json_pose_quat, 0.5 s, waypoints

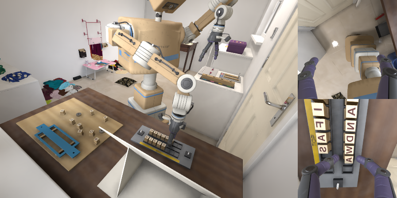R 510 -191 777, -2 4 -100, -50 87 5, 37, tips 0 -26 146, 0 27 147. L 309 202 1089, 0 0 -100, 0 -100 0, 126, tips 0 75 146, 0 -74 147. Base. Camera 802 -574 1292, -68 50 -54, 54 84 10
{"right": {"position": [0.510, -0.191, 0.777], "rotation": [0.004, 0.258, -0.966, -0.024], "gripper": 0.037, "thumb": [0.000, -0.026, 0.146], "index": [0.000, 0.027, 0.147]}, "left": {"position": [0.309, 0.202, 1.089], "rotation": [0.000, -1.000, 0.000, 0.000], "gripper": 0.126, "thumb": [0.000, 0.075, 0.146], "index": [0.000, -0.074, 0.147]}, "base": [0.000, 0.000, 0.000]}

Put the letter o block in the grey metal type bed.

{"right": {"position": [0.475, -0.230, 0.810], "rotation": [0.000, 0.198, -0.980, 0.002], "gripper": 0.039, "thumb": [0.000, -0.029, 0.146], "index": [0.000, 0.027, 0.146]}, "left": {"position": [0.308, 0.202, 1.089], "rotation": [0.000, -1.000, 0.000, -0.001]}}
